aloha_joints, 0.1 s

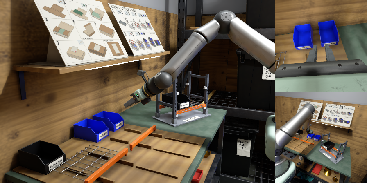R joints 13 48 37 102 53 -38 -59, 727 118 1005, 80 -6 -59, -7 -100 0, 22. Torso joints 595. Base. Camera 176 1080 1319, 45 -86 -22, -89 -46 0
[0.226, 0.841, 0.651, 1.781, 0.918, -0.662, -1.038, 0.20, 0.595, 0.000, 0.000, 0.000]

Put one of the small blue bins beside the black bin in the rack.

[0.176, 0.974, 0.646, 1.646, 0.854, -0.669, -1.058, 0.20, 0.595, 0.000, 0.000, 0.000]
